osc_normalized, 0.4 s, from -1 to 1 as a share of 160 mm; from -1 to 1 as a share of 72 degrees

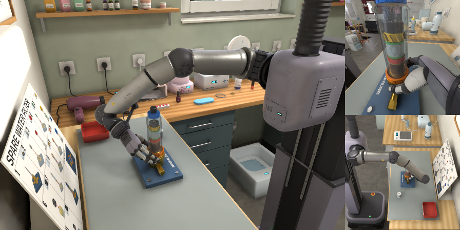R 468 -127 68, -74 14 -66, 19 98 0, 58, tips 13 5 105, 19 75 105, 6 75 106, -8 36 47. Base. Camera 652 501 533, -33 -83 -45, -93 37 -1

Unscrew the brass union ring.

[-0.007, -0.014, 0.004, 0.003, -0.004, -0.639, -0.83, -0.002, -0.041, -0.003, -0.001, 0.031, 0.001, -0.006, 0.032, -0.005, 0.000, -0.007, 0.044, 0.000, 0.000, 0.000]
